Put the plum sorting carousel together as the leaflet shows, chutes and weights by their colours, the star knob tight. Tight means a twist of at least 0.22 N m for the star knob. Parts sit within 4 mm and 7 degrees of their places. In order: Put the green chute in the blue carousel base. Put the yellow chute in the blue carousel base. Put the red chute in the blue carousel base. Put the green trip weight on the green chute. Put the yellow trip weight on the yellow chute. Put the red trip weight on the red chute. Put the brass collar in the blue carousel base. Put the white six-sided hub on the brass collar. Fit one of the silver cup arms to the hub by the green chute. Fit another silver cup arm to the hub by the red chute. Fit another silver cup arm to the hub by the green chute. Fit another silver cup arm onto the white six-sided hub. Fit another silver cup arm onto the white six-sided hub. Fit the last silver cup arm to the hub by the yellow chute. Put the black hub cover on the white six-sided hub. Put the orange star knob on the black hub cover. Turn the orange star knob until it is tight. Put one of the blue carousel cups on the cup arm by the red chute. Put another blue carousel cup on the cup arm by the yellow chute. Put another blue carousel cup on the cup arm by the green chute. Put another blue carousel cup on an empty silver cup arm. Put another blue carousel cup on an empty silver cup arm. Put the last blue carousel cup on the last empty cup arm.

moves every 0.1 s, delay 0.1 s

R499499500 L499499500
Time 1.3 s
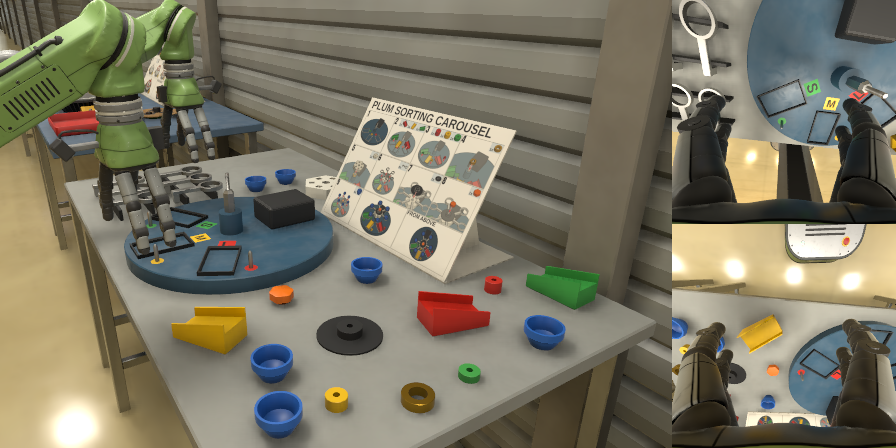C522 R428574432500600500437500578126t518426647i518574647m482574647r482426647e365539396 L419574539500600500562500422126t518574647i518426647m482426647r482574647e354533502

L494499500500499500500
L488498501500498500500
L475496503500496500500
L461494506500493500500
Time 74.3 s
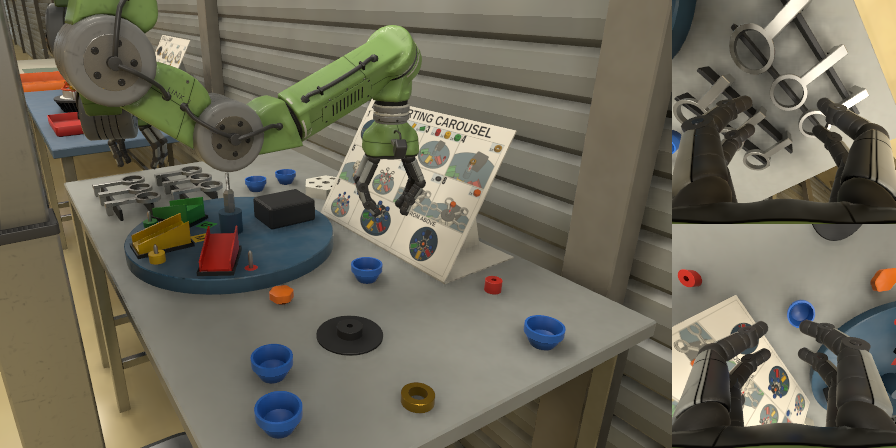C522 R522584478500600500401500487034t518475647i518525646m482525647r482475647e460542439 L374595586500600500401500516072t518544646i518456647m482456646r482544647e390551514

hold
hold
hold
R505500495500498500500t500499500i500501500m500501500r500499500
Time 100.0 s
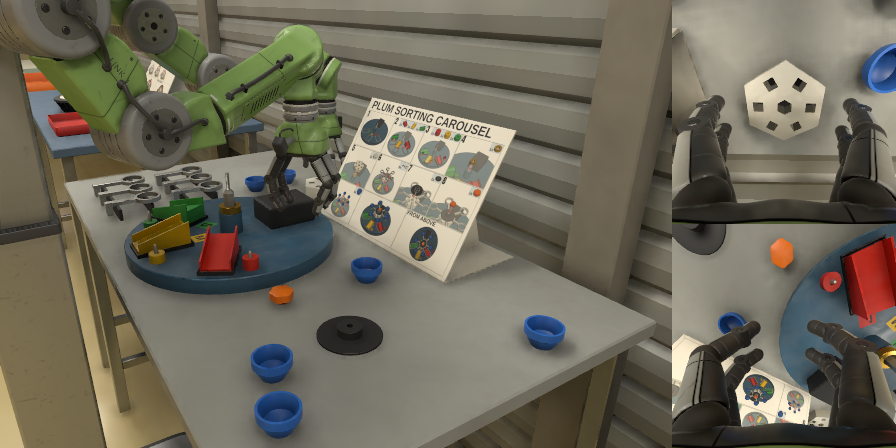C522 R484584482500600500406500534051t519467647i518534647m482534646r482466647e438537422 L491604599500600500447500585126t518574647i518426646m482426647r482574647e432538548

hold
L500507500
L500516501
L500522501
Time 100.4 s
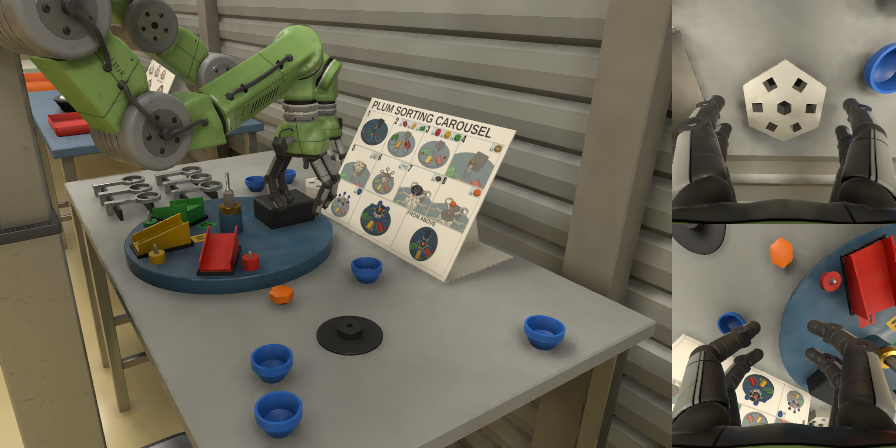C522 R484584481500600500406500534051t519467647i518534647m482534646r482466647e438537422 L491608599500600500447500585126t518574647i518426646m482426647r482574647e433538549

L500521500
L500514499
hold
hold
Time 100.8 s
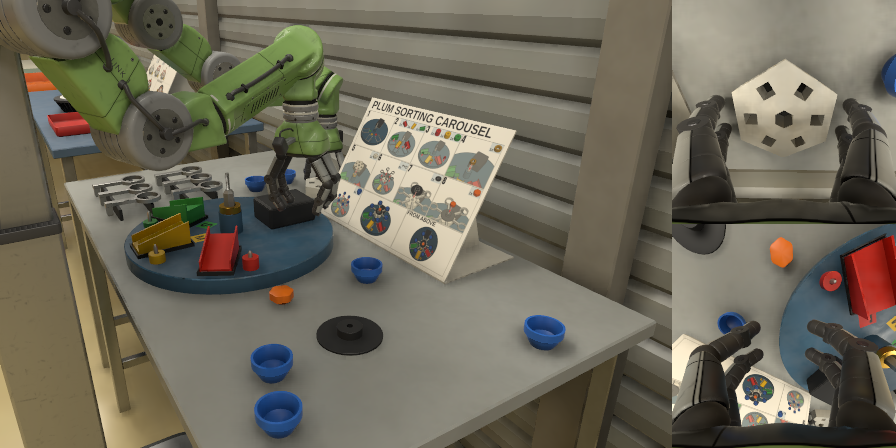C522 R484584482500600500406500534051t519467647i518534647m482534646r482466647e438537422 L492614599500600500447500585126t518574647i518426646m482426647r482574647e434537550

hold
L499502499t500494500i500506500m500505500r500494500
L499505499t500489500i500512500m500511500r500489500
L499504499t500488500i500512500m500511500r500489500
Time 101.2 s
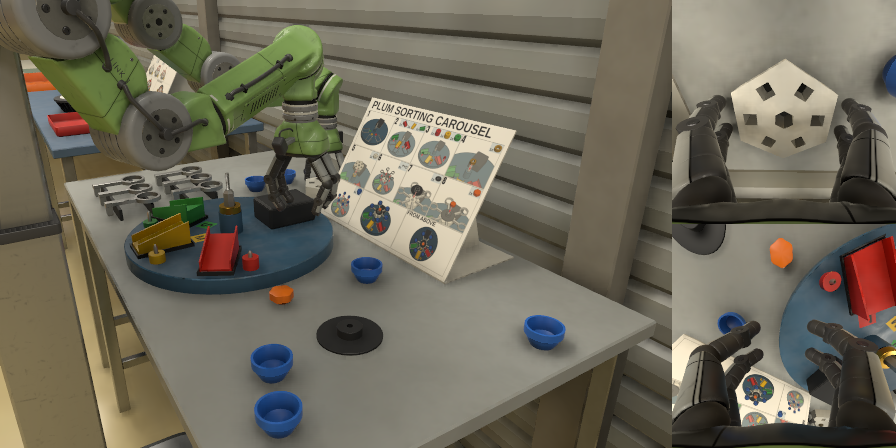C522 R484584481500600500406500534051t519467647i518534647m482534646r482466647e438537422 L491615599500600500447500585120t518568647i518432647m482432647r482568647e434537550

Lt500491500i500511500m500510499r500490499
Lt500494500i500504500m500503500r500497500
Lt500499500i500499500m500504500r500501500
Lt500492503i500522502m500521502r500479502
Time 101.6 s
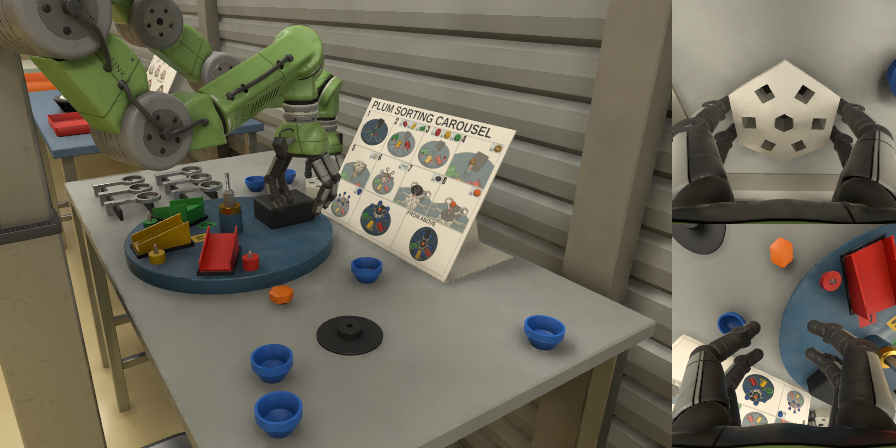C522 R484584482500600500406500534051t519467647i518534647m482534646r482466647e438537422 L491615599500600500447500585106t518561647i518439647m482439647r482562647e434537550

Lt500475502i500546497m500545497r500455497
L499495500t500460499i500563488m500561489r500437489
L499490500i500560488r500438488
L500481500t500461498i500558488m500557489r500439489
